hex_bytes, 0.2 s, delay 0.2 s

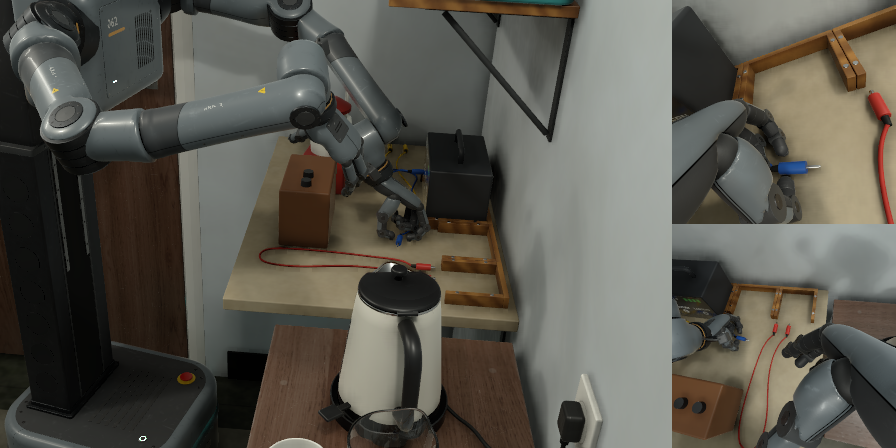R 7 535 1226, -30 73 61, 86 48 -15, 96, tips 17 -13 122, 29 106 123, 6 107 124, -18 107 121. L 169 799 1417, -7 97 -23, -96 -12 -23, 11, tips 17 -26 107, 26 -65 109, 6 -43 74, -13 -40 66. Base. Camera 798, 2 48 88, 100 -5 0

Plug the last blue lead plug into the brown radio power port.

800800800800800800000800800800800800800800800800800800800800800800800800800F377FF7BF8007FE834802800800800800800800800800800
